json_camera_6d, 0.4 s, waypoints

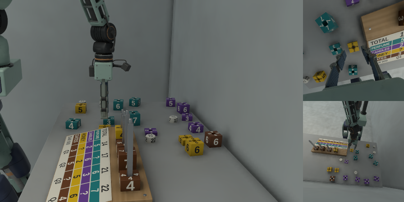R -173 35 1022, -3 96 27, 12 28 -95, 58. Base. Camera 1197, 4 -96 -27
{"arm": {"position": [-0.173, 0.035, 1.022], "rotation": [0.993, 0.000, 0.121, 0.116, 0.275, -0.954], "gripper": 0.058}, "base": [0.000, 0.000, 0.000]}

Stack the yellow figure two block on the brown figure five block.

{"arm": {"position": [-0.175, 0.085, 1.036], "rotation": [0.993, 0.001, 0.118, 0.114, 0.275, -0.955], "gripper": 0.032}, "base": [0.000, 0.000, 0.000]}
